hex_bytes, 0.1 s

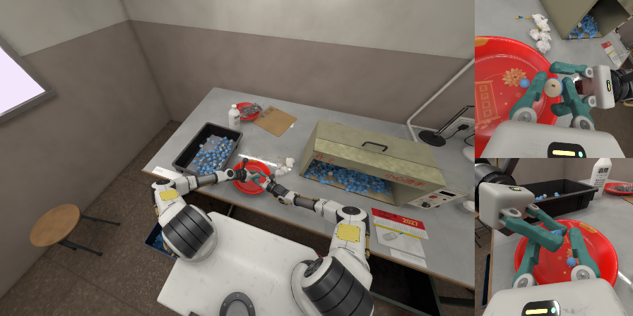R 119 805 471, -67 17 72, 69 -21 69, 46. L 112 801 482, 85 44 27, 43 -30 -85, 22. Camera 1676, 0 80 60, 100 0 0

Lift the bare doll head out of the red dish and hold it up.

7FF8028068008008005C7800800800800800800FFF
